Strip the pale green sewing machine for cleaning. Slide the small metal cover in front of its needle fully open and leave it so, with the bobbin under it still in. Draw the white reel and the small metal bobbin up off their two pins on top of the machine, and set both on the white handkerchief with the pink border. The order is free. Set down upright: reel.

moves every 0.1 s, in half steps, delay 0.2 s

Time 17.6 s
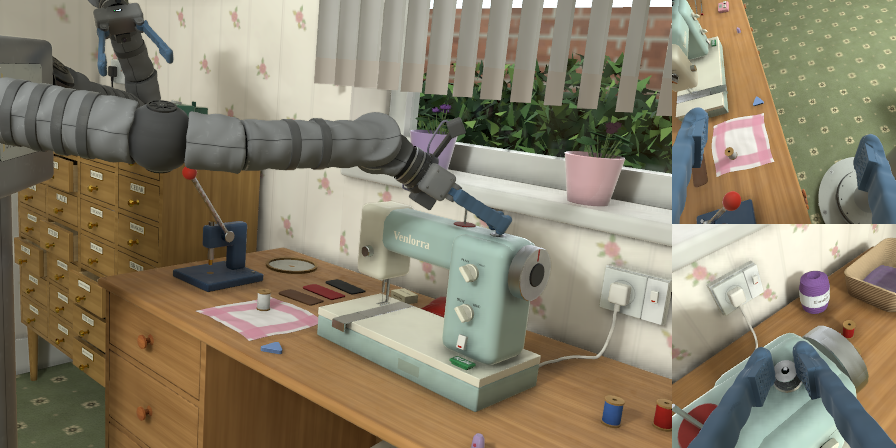C512 R574559540587547513515500401017e439529503 L397506629544561435411525463124e383539709

R500482500
R500462500
R496436501500498500500
R487420506500494500500
R460418521500484500500
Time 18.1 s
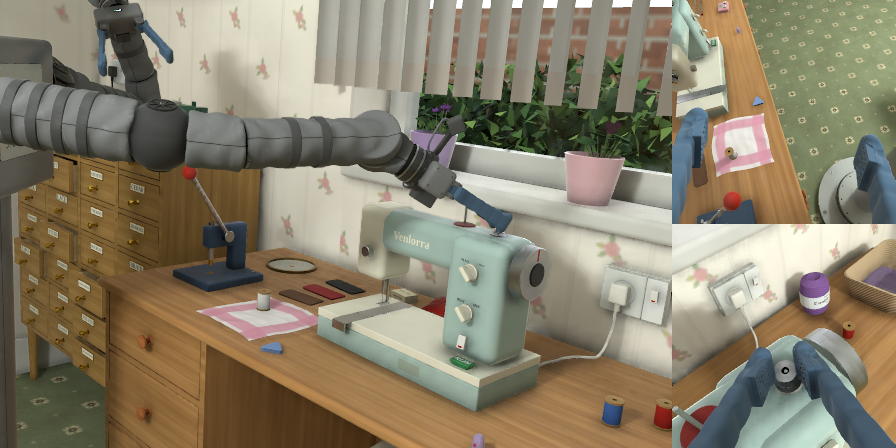C512 R574558540587547513515500401017e439528503 L397506629544561435411525463124e383539709

R431430536500472500500
R404466551500462500500
R388500557501454502500
R378530564501450502500
R372544566501450502500
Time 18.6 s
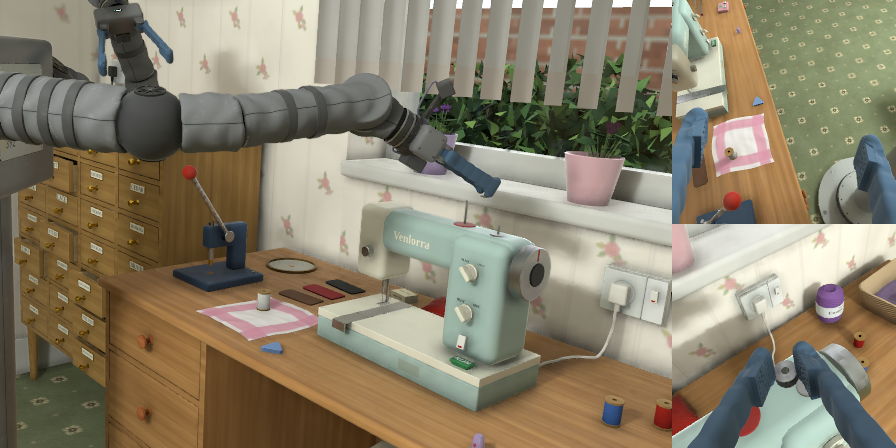C512 R566544544585547522525499403017e438524490 L397506629544561435411525463124e383539709

R368550567501454502500
R366554568501460502500
R368554567501466502500
R368554567500470500500
R368554567500472500500e472536458
